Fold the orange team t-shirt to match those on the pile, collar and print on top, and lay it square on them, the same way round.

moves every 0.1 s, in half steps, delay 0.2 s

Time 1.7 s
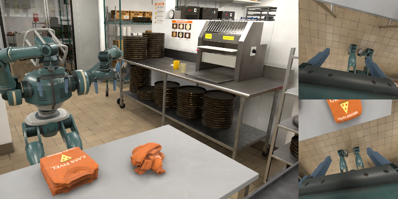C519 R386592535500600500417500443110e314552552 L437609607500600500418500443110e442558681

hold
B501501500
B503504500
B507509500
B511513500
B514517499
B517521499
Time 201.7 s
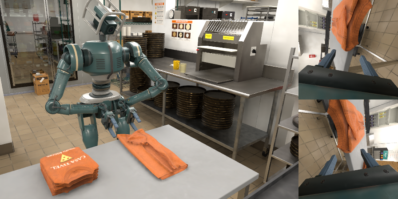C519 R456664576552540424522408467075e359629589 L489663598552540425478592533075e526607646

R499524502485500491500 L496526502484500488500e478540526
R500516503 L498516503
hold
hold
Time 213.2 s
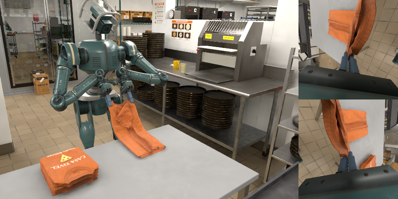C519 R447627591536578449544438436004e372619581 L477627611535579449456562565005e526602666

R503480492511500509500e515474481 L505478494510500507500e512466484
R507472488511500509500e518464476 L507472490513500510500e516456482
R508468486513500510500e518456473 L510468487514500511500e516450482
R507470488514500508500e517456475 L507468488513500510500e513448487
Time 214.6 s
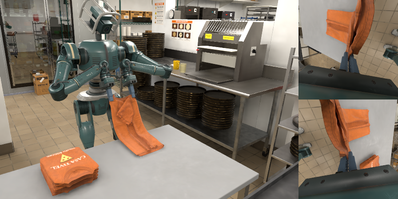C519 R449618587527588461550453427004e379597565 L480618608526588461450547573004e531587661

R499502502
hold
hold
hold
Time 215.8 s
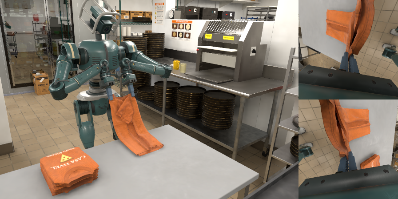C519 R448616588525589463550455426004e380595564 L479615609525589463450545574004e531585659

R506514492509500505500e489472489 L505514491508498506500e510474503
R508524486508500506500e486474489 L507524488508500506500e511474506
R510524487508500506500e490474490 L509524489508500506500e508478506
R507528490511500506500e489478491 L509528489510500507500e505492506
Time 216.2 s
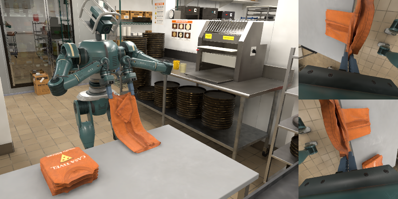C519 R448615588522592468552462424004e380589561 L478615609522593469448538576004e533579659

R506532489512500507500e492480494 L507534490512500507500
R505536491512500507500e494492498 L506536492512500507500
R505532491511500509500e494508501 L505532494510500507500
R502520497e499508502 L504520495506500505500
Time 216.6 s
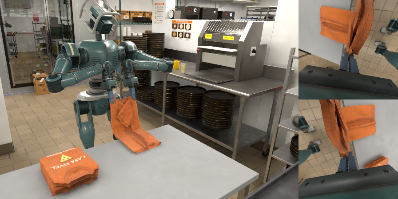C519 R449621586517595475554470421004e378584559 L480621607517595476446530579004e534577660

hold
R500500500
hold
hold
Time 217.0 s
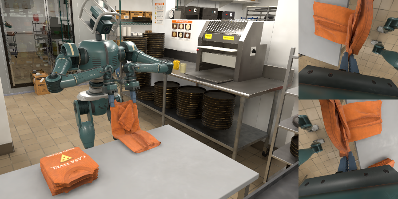C519 R450625585513597480555476420004e378584559 L481625606514597480445524580004e534579660

L500500500
hold
R500498500
hold
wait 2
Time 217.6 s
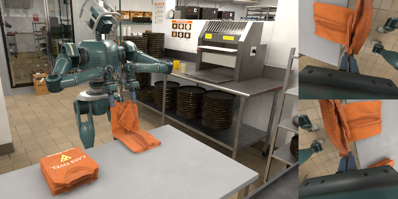C519 R450625584513597480555476420004e378584559 L481625606514597480445524580004e534579660

hold
B501500500
B507500500
B519500499
B533500499
B546501499
B555501499
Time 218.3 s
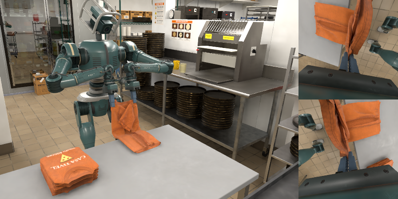C519 R452625582514597479554475420004e380584556 L482625604514597480445525580004e536579658

B561500498
B562500498
B558500498
B551501499
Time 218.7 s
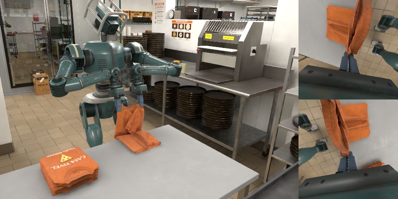C519 R464625563513597479554475420004e392584538 L495625585514597480446524580004e548579639

B541501499
B529500499
B514500500
hold
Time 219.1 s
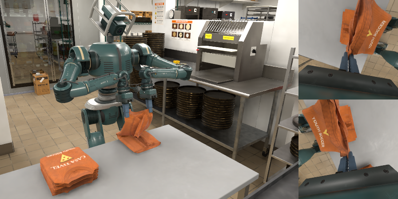C519 R476625544513597480554476419004e404584520 L507625565514597480446524581004e561579619

hold
hold
hold
hold
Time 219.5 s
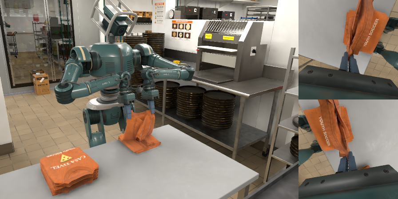C519 R478625542513597479554475419004e406584517 L509625563514597480446524581004e563579617

hold
hold
hold
hold
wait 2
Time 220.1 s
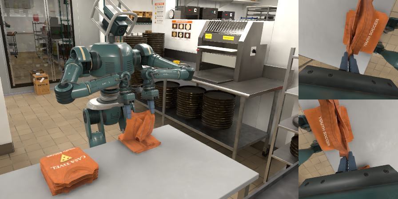C519 R478625541513597480554476419004e406584517 L509625562514597480446524581004e563579617

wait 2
R493486512503500502500 L493486512503500502500
R489474524506500505500e508478493 L488472526506500505500
R487466530508498506500e509462489 L486466532508500506500
R487468530509498505500e506454489 L484468531508500506500
R485468529509500505500e509452492 L485468529509498505500
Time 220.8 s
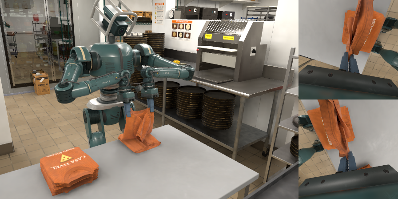C519 R477622544512598481554478419004e407582516 L508622565512598482446522581004e563578617

R485468529508500506500e508464493 L485468529509498505500e505474496
R485468529510500507500e508466496 L485468529510500507500e507458498
R485468529511500506500e506462495 L484468531510500507500e506462502
R482468529511500506500e504468495 L484468531510500507500e502466501
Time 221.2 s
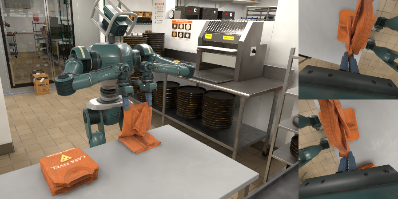C519 R474615550508599487556485418004e408573514 L505615571509599488444515582004e563574616

R482466529510500507500e506466499 L482466529510500507500e502458497
R482468529510500507500e502458497 L481466528511500509500
R481468528511500509500 L481468528512500507500
R481468528512500507500 L481468528512500507500
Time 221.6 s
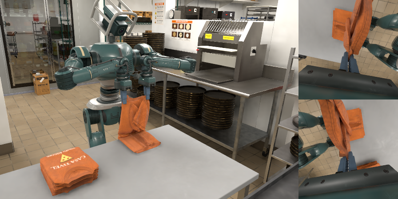C519 R470608556504600494556493418004e410566514 L501608578504600494444507582004e565565616

R481472528512500507500 L479470527510500507500
R482486527510500507500 L480486525510500507500
R483502525508500506500 L482502527510500507500
R484510523508500506500 L483512525508500506500
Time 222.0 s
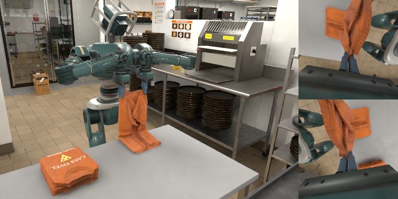C519 R466602562499600502556503417004e410561513 L497602584499600502444498583004e564561615

R484514523509500505500 L484512523508500506500
R487516520508500503500 L485516519508500503500
R488518516505500504500 L488520516506500502500
R490520513505500504500 L490520513505500504500
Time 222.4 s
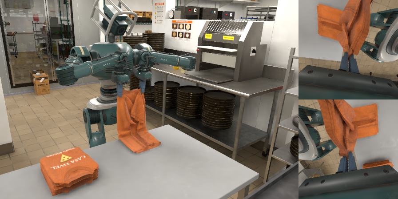C519 R463603568495600508556510418004e411562514 L493603589494600508444490582004e564563615

R492520514 L493518512
R495514509502500501500 L495512509
R498504503 L498504503502500501500
hold
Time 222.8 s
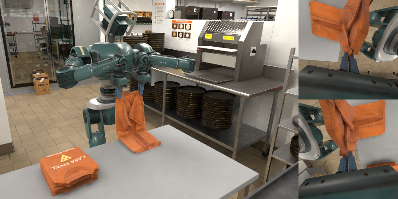C519 R460607571492599511556513418004e410565514 L491607592492599511444487582004e564566615

hold
L500500500
hold
hold
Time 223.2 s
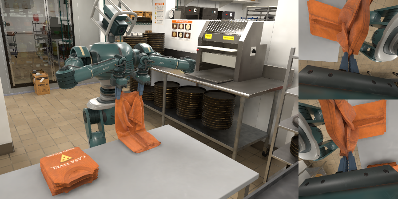C519 R460608571492599511556514418004e411566514 L491608593492599512444486582004e564567615

L499500502
hold
hold
hold
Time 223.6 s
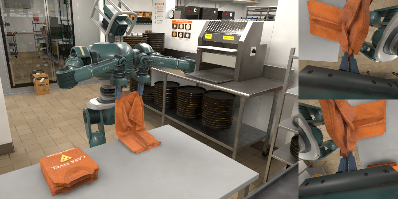C519 R460608571492599511556514418004e411566514 L491608593492599511444486582004e564567615

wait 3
R500514503 L502512501
R500526503 L500524503
R500532503 L500530503
R501530498 L502530501
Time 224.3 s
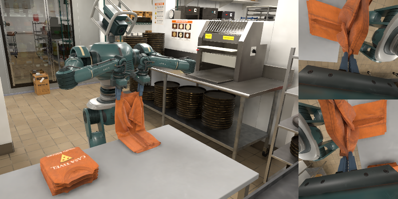C519 R460610571492599511556514418004e411566514 L491609593492599512444486582004e564567615

R506526489 L506528492
R512522481 L511524483
R514520478 L514520478
R514520478 L517520478
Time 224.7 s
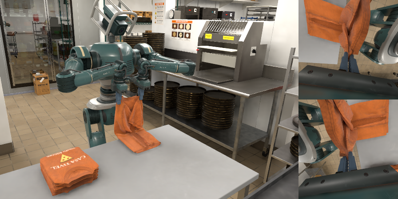C519 R461616570492599511556514418004e410570514 L492616592492599512444486582004e564571616

R516520479 L517520478
R517520478 L516520477
R514520478 L514520478
R514520478502500501500 L513520480
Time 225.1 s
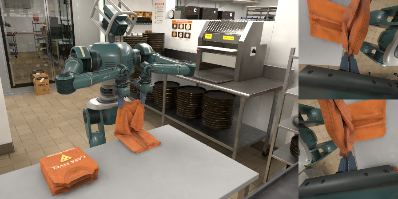C519 R464620566492599511556514418004e409572514 L495620587492599512444486582004e564573618

R513520480 L515522481502500501500
R513520480502500501500 L515522481
R513522480502500501500 L513522480502500501500
R513522480503500502500 L513520480502500501500
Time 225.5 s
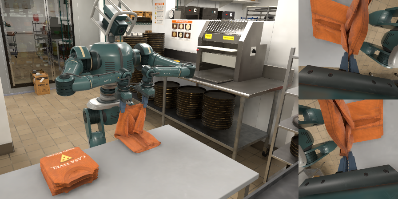C519 R467624561492599512556515418004e408574514 L498624583491599512444485582004e564575619

R513520480 L513520480503500502500
R515520481502500501500 L515520481
R515520481502500501500 L515522481503500502500
R513522480503500502500 L513522480
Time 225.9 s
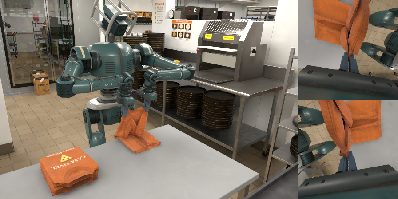C519 R470629556490599514556517419004e408576515 L501629578490599514444483581004e564577619

R512522481505500504500 L512520481503500502500
R512520481 L512520481504500501500
R513520480504500501500e507502500 L513522483506500502500
R513520480504500501500 L515522481505500504500
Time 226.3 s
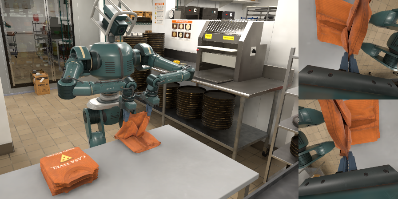C519 R473634553488598516555520419004e410578515 L504633574489598516445480581004e563579619

R512520481505500504500 L513520480
R512518484 L512518481503500502500
R507512490 L507512490
hold
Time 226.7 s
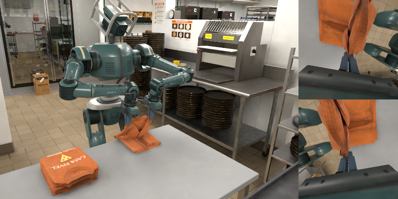C519 R476638548487597519555523420004e411579516 L507638570487597519445477580004e562582617

R500500500 L500500500
R500500500502500501500
hold
hold
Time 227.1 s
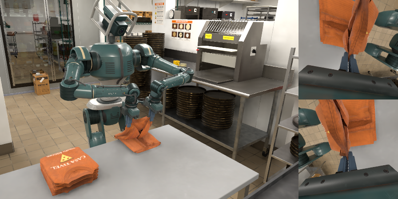C519 R477639548487597519555523420004e412580516 L507639569487597520445476580004e562582617

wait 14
R501502498 L501502498
R505508491503500502500 L505508494503500502500
R509514485505500504500 L508516486506500505500
R512518481506500505500 L512518481506500505500
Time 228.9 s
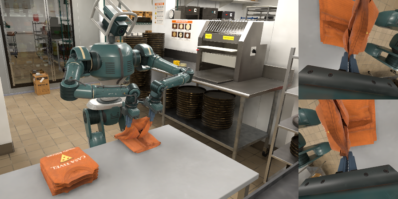C519 R477639547486597520555524420004e412580516 L507639569487597520445476580004e562582617

R512520481506500505500 L513518483506500505500
R512520481506500505500 L513518483505500504500e493500490
R512518481506500502500 L512520481505500504500
R510518480506500502500 L512518481506500505500
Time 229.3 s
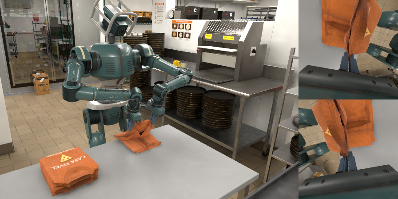C519 R479642544483596524554529421004e415582517 L510642566483596524446471579004e560584615

R510518480506502505500 L511518483508500503500
R512518481506500505500 L513518483508500503500
R512518481506500505500 L513520483506500505500
R511520483506500505500 L512522484506500505500
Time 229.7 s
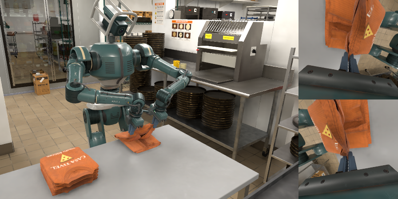C519 R481646539481594528553534422004e418584518 L512646562481594528447466577004e558585612

R511522486506500505500 L508522486506500505500
R508522486506500505500 L508522486506500505500
R508522486508500506500 L510522487506500505500
R510522487508500506500 L510522487509500505500
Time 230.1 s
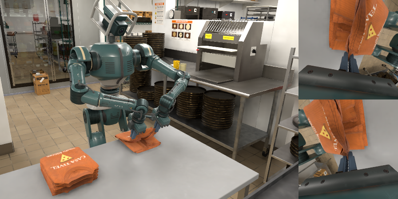C519 R484651536477592533552540424004e422586520 L515651558477592533448460576004e555587609

R511522486506500505500 L510522487509500505500
R509522485506500505500 L508522486508500506500
R508520486506500505500 L510520487506500505500
R505514494505500504500 L506512492
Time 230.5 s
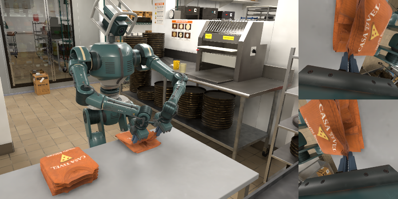C519 R486655533474589538550546427004e428588523 L517655555474589538450454573004e550590605

L501506498502500501500
R500500500
hold
hold
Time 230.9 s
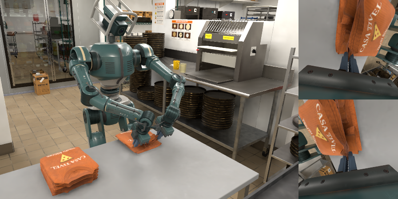C519 R487658531472587541549550428004e432590526 L518658554472587541451450572004e547591602

hold
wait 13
R501504498 L501504498
R502508497500500500510 L502506497500500500510
R502506497500500500504 L502506497500500500504
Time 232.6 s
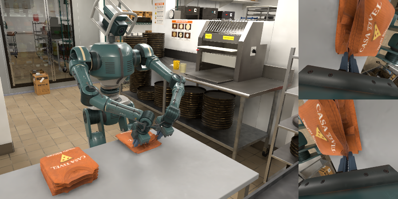C519 R487658531472587541549550428004e432590526 L518658554472587541451450572004e547591602

R501502498500500500505 L502502497500500500503
hold
R501500498500500500507 L501500498500500500507
hold
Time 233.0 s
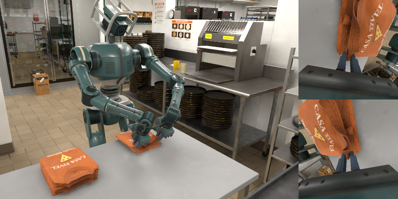C519 R488659531472587541549550428013e433590526 L518659553472587541451450572013e546591602

R501500496 L501500498
R505498491498500499500 L506498492498500499500
R511496486497500498500 L511498483497500498500
R515496481497500498500 L513498480497500498500
